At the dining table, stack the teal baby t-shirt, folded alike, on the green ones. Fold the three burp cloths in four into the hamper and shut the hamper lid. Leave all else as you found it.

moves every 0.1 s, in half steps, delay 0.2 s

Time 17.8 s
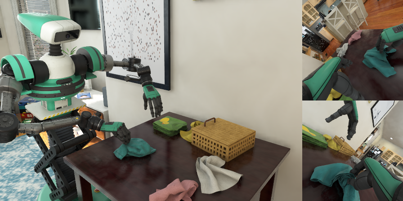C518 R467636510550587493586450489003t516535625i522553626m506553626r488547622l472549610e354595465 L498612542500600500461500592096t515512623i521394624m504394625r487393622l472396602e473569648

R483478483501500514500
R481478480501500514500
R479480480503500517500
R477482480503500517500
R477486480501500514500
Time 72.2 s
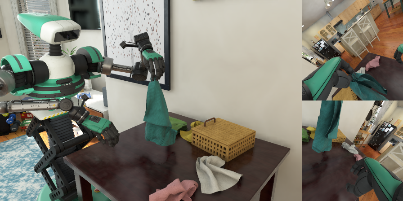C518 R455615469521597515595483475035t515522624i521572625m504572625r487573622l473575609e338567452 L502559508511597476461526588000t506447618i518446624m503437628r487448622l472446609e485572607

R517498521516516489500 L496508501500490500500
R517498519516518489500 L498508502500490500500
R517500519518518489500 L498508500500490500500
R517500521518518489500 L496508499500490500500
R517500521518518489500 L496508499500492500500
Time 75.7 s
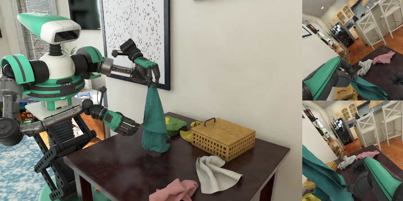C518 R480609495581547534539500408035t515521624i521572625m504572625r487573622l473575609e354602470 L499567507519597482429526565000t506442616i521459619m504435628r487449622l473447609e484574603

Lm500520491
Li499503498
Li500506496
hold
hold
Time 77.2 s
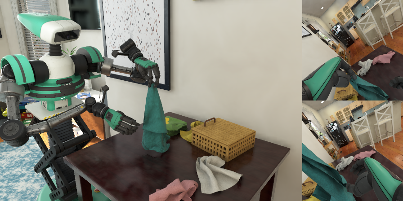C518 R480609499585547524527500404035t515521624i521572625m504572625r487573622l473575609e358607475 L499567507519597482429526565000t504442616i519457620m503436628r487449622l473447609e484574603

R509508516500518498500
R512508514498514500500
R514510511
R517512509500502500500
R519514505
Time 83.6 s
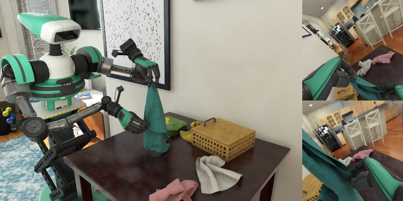C518 R492613502587549510512500401000t516543622i521556625m504555624r487551622l473553609e373608486 L499566508518597482429525566000t504442616i519457620m503436628r487449622l473447609e484574603

R473472471498482514500 L497498508502510502500
R471470468497480516500 L497496508502512502500
R471468470495480517500 L497496508502512502500
R472468473495480517500 L497496508502512502500
R474468475495480517500 L497498508502512500500
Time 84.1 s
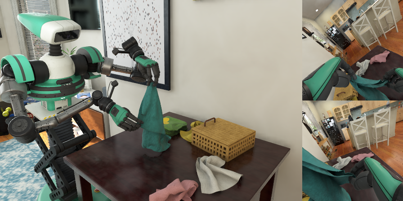C518 R484606495577560521527499404000t516543622i521556625m504555624r487551622l473553609e367603475 L498565509515597483435523573000t504442616i519457620m503436628r487449622l473447609e484574605

R476466475495480515500e484456463 L497496508502512500500
R478466478493480515500 L497496508502512502500
R477464482493480515500 L494498509502512502500
R476464486491482515500 L494498509502512500500
R476464486489482514500 L494496509502514500500
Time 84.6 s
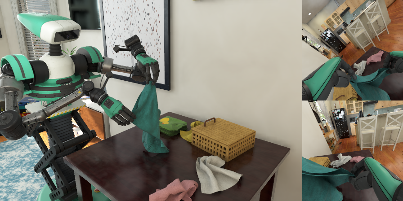C518 R477597489562572531545499411000t516543622i521556625m504555624r487551622l473553609e361593466 L497564511512598483444521580000t504442616i519457620m503436628r487449622l473447609e485574607

R478466488489480516500 L494498509502514500500
R477462490489480514500m500498499 L494498509502512502500
R477462490489482514500 L494498511502512502500
R479462494489482514500 L494498511502514500500
R480462496489480514500 L492498509502514500500
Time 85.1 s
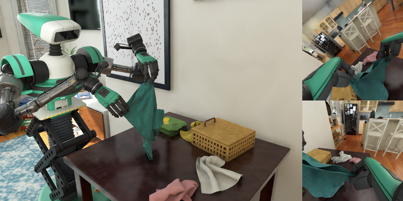C518 R470587485546582533561498421000t516543622i521556625m504554624r487551622l473553609e360584460 L496563513509598483454519587000t504442616i519457620m503436628r487449622l473447609e484573609

R482462497489480514500 L492496509502512500500
R484460497489482514500e514456490 L492496509502514500500
R486460499487482514500e516454493 L492496509502514502500e503492507
R486460501486482512500 L492496509502514502500
R487458504486482512500 L492496509502516500500
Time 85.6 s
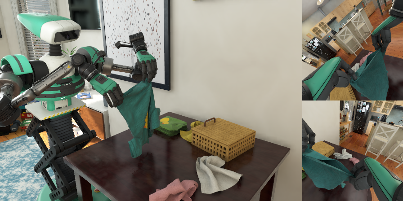C518 R465576484529591531574499433000t516543622i521556625m504554624r487551622l473553609e361574457 L493562516506599484466517592000t504442616i519457620m503436628r487449622l473447609e484573611

R487458504486482512500 L490496508502516500500
R487458506486482510500 L490496508502516500500
R489462506486484510500 L492496509502514500500
R491466506486486508500 L493498507502512500500
R493474505491488506500 L493498505502510500500
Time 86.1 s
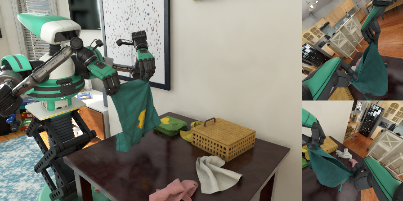C518 R461565485514597522585499447000t516543622i521556625m504554624r487551622l473553609e366565457 L491560518503599485479515597000t504442615i519457620m503436628r487449622l473447609e485572612

R495482503493492505500 L495498503502508500500
R498492502
hold
R498502500500500500500 L500502502
hold
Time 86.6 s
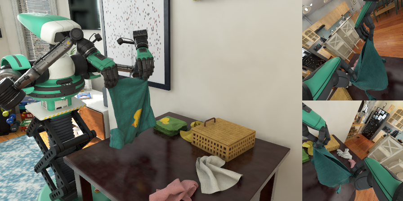C518 R459559486509598516589500454000t516543622i521556625m504554624r487551622l473553609e369559458 L490559519502599486486514598000t504442615i519457620m503436628r487449622l473447609e485572612

hold
hold
R500502500
hold
hold
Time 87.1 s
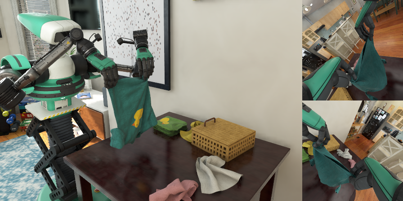C518 R459559486508598516589500454000t516543622i521556625m504554624r487551622l473553609e369559458 L490559519502599486486514598000t504442615i519457620m503436628r487449622l473447609e485572612

hold
hold
hold
hold
hold
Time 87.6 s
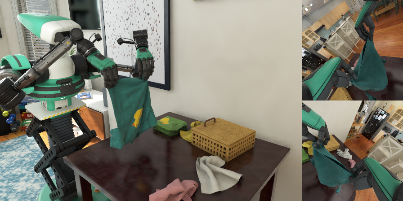C518 R459559486509598516589500454000t516543622i521556625m504554624r487551622l473553609e369559458 L490559519502599486486514598000t504442615i519457620m503436628r487449622l473447609e485572612

hold
hold
hold
hold
hold
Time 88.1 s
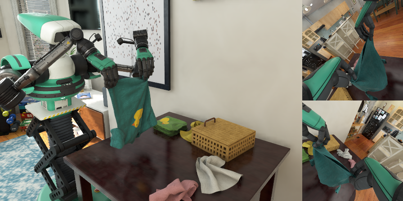C518 R459559486509598516589500454000t516543622i521556625m504554624r487551622l473553609e369559458 L490559519502599486486514598000t504442615i519457620m503436628r487449622l473447609e485572612

hold
hold
hold
hold
hold
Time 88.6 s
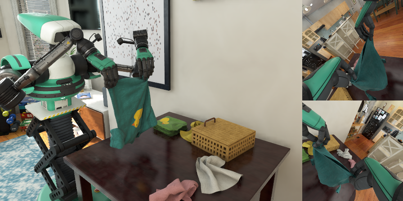C518 R459559486509598516589500454000t516543622i521556625m504554624r487551622l473553609e369559458 L490559519502599486486514598000t504442615i519457620m503436628r487449622l473447609e485572612

hold
hold
hold
hold
hold
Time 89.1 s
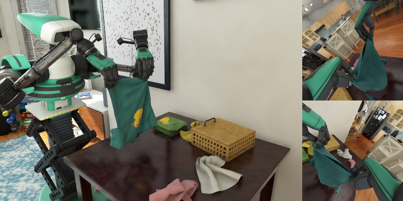C518 R459559486509598516589500454000t516543622i521556625m504554624r487551622l473553609e369559458 L490559519502599486486514598000t504442615i519457620m503436628r487449622l473447609e485572612

hold
hold
hold
hold
hold
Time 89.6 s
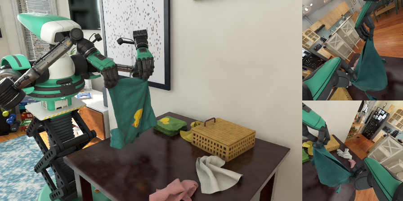C518 R459559486509598516589500454000t516543622i521556625m504554624r487551622l473553609e369559458 L490559519502599486486514598000t504442615i519457620m503436628r487449622l473447609e485572612

hold
hold
hold
hold
hold
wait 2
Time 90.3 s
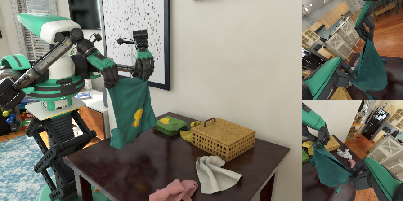C518 R459559486509598516589500454000t516543622i521556625m504554624r487551622l473553609e369559458 L490559519502599486486514598000t504442615i519457620m503436628r487449622l473447609e485572612

hold
R490502510 L488502510
R478502522 L478504522500502500500
R468504531 L468506533
R463508538 L460508540
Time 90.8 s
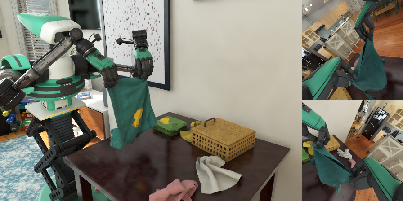C518 R458559486508598516589500454000t516543622i521556625m504554624r487551622l473553609e368559458 L489559520502599486486514598000t504442615i519457620m503436628r487449622l473447609e485572613

R458512541500498502500 L458512543
R456516541e487498496 L458516543
R456522539 L458522539
R459528537500500500500 L459528537
R463542534498500498500 L463542534500498502500
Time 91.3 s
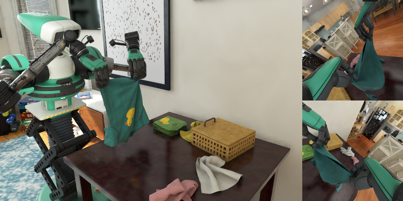C518 R447562497508598515589500454000t516543622i521556625m504554624r487551622l473553609e365561456 L478562531502599486487514598000t504442615i519457620m503436628r487449622l473447609e482573624

R471554527 L470554529500496502500
R486558512498500498500 L487558514500496500500
R503560496 L505558497500496500500
R517562483 L517562485502496500500
R525562476500500498500 L524564478
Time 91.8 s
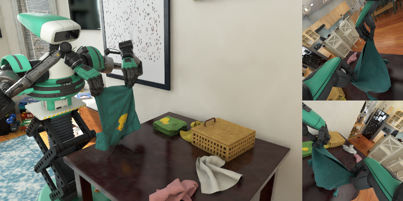C518 R440574504511598514589497454000t516543622i521556625m504554624r487551622l473553609e359567455 L471574538503599486484515598000t504442615i519457620m503436628r487449622l473447609e476573640

R527560474498500498500 L527560474500498500500
R527558474 L527556474
R527556474498500498500 L529554475498496500500
R529554473 L529554473
R532552469e494510501 L532552471500498500500
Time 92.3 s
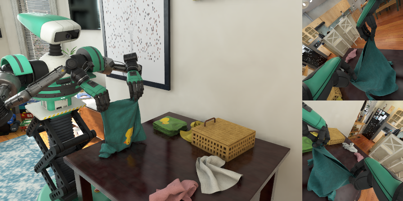C518 R446589498511598513589496454000t516543622i521556625m504554624r487551622l473553609e354575456 L477589532502599486482514597000t504442615i519457620m503436628r487449622l473447609e474579640

R532550469500500498500 L532550469
R532548469499500496500 L532550469500498498500
R534548470 L534550470
R534548468 L534548470498498500500
R534548468 L534546470
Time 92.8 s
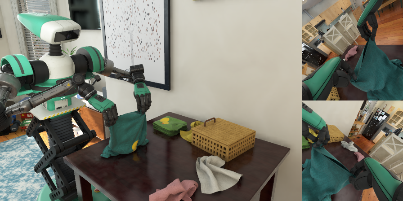C518 R456604489513598513589494454000t516543622i521556625m504554624r487551622l473553609e353580457 L486604523503599487480513597000t504442615i519457620m503436628r487449622l473447609e474587634

R534548470498500498500 L534548468500498500500
R534546468 L534548468
R535544466 L536546468500498498500
R536544468 L536544468498496498500
R537544466498500498500 L537544466
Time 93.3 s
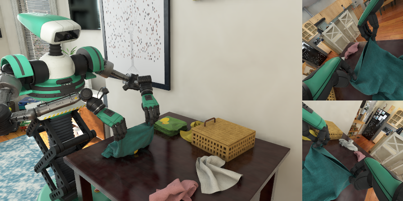C518 R465617480514598512589493455000t516543622i521556625m504554624r487551622l473553609e356584459 L496617514502599487479513597000t504442615i519457620m503436628r487449622l473447609e474593625

R537544466e521504508 L537544466
R539542464e523502508 L537540464500498500500
R539538464499502496500e527502511 L537542464
R539536464 L539538464
R539534462 L539536464498496498500
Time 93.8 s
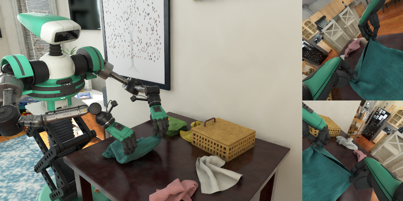C518 R476628471515598512589492455000t516543622i521556625m504554624r487551622l473553609e362587462 L506628505503599487476513596000t504442615i519457620m503436628r487449622l473447609e473598614

R541534463498500498500 L541536463
R544532461499500496500 L544534461500496500500
R544532461499500496500 L542532461
R542530461 L542532461500496498500
R539526464499500496500 L539530462498496498500
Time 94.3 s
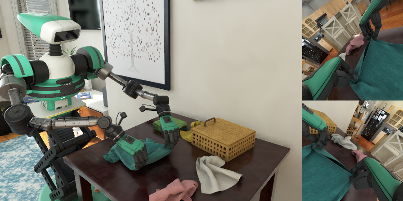C518 R487638461517598511589490455000t516543622i521556625m504554624r487551622l473553609e371588467 L518638494503599487474513596000t504442615i519457620m503436628r487449622l473447609e473599600

R536520468497500495500 L534524468498496500500
R529516473 L529518475
R522512480498502498500 L522514482500496498500
R512508490 L512508490
hold
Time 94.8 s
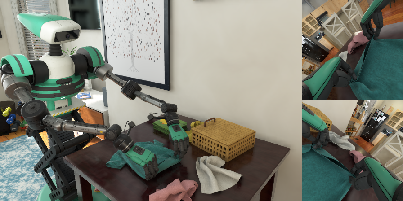C518 R496644452519598510588488455000t516543622i521556625m504554624r487551622l473553609e383587475 L527644486503599487471514595000t504442615i519457620m503436628r487449622l473447609e471595584

R500500500498500498500
hold
hold
hold
hold
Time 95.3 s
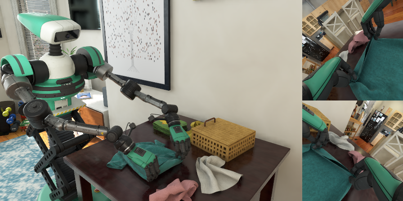C518 R497645451520598509588486455000t516543622i521556625m504554624r487551622l473553609e385586476 L528645485504599487470514595000t504442615i519457620m503436628r487449622l473447609e471594581

R502502498 L500502498t514484491
R505500497t500502499i500497499m500503500r500504500l499504500 L501502494t513493497i501499500m501514494r500496501l499496500
R507500497t500489501i500507500m500511501r500511500l499513501 L501500494t511516506i501484504m501502496r500488501l499488501
R507500497t499480502i500515500m500514501r500515500l499518500 L503500494t511534508i501474505m501493497r500484500l498482500
R507500497t500479502i500516500m500514501r500517500l500513500 L503502494t511538509i501474505m501492497r500481500l499484500
R505500497t500487501i500510500r500512500l501508499 L501500494t513537507i501473504m500492499r500487499l500490499
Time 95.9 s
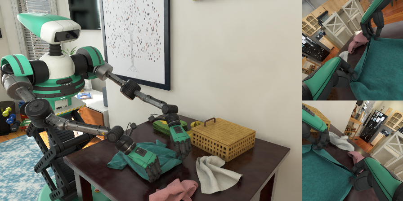C518 R498645451520598509588486455007t515538623i521559625m504561625r487558622l472562610e386586477 L528644484504599487470514595000t506445616i520453621m504435627r487442622l472439610e471593580

R504500499l501505499 L501500494t503514501i501490501m500497500r500494500l501495499
R505500497 L501500494t499501500i500498500r500499500
R507500497l500502500 L501500494l501499500
R507502497 L503500494
R507500497 L503502494i500501500
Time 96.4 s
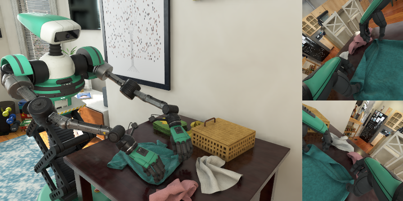C518 R500644450520598509588486455036t515521624i521573625m504572625r487573622l472575609e388585479 L529644482504599487470514595039t516481624i521426625m504427625r487427622l472425609e470592578

R505500497 L501500494t500499500
R505500497 L501500494
R505500497 L501500494
hold
hold
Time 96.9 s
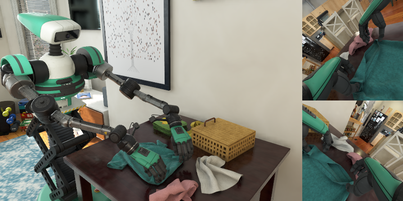C518 R501644449520598509588486455036t515521624i521573625m504572625r487573622l472575609e391583481 L529644481504599487470514595036t515479624i521428625m504427625r487427622l473425609e470591575

hold
hold
R500488500498500500500t500497500i500503500m500504500r500504500l500503500 L502488502496500499500t500504500i500496500m500496500r500496500l500496500
R498472502494500499500t500493500i500507500m500507500r500507500l500507500 L503470507494500499500t500507500i500493500m500493500r500493500l500493500
R493458503490502498500t500494500 L502456511494500497500
R491452504488502498500e465488459 L500452512492500497500
